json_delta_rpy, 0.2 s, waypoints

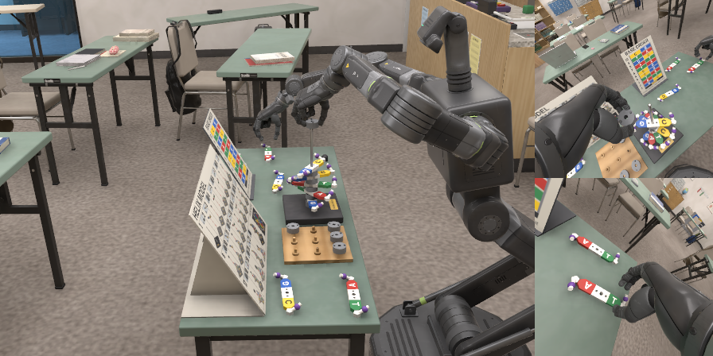R 597 -536 66, -1 0 -100, 100 -1 -1, 38, tips 15 20 125, 24 73 125, 7 73 125, -10 40 66, -21 40 59. L 462 31 316, -7 -30 -95, -97 24 0, 27, tips 15 -25 124, 24 -67 126, 6 -67 125, -10 -42 56, -22 -42 51. Base. Camera 553 1537 821, 2 -91 -41, -100 -1 -3

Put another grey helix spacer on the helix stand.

{"right": {"position": {"x": 2.8, "y": -7.0, "z": -12.3}, "rotation": {"roll": -0.2, "pitch": -0.1, "yaw": -0.1}, "thumb": {"thumb_x": 0.1, "thumb_y": -0.1, "thumb_z": -0.5}, "index": {"index_x": 0.0, "index_y": -0.8, "index_z": 0.0}, "middle": {"middle_x": 0.0, "middle_y": -0.1, "middle_z": -0.5}, "ring": {"ring_x": 0.0, "ring_y": -0.4, "ring_z": -0.5}, "little": {"little_x": -0.1, "little_y": -0.1, "little_z": -0.3}}, "left": {"position": {"x": 0.1, "y": -15.6, "z": 17.0}, "rotation": {"roll": 0.0, "pitch": 0.1, "yaw": -4.1}, "grip": 0.13, "thumb": {"thumb_x": 2.1, "thumb_y": -21.5, "thumb_z": -6.1}, "index": {"index_x": -1.7, "index_y": 11.0, "index_z": -3.1}, "middle": {"middle_x": -0.3, "middle_y": 11.4, "middle_z": -4.2}, "ring": {"ring_x": -0.5, "ring_y": 0.5, "ring_z": 0.7}, "little": {"little_x": 0.5, "little_y": 0.4, "little_z": 0.2}}, "base": {"forward": 0.2, "left": -0.1, "turn_left": 0.0}}
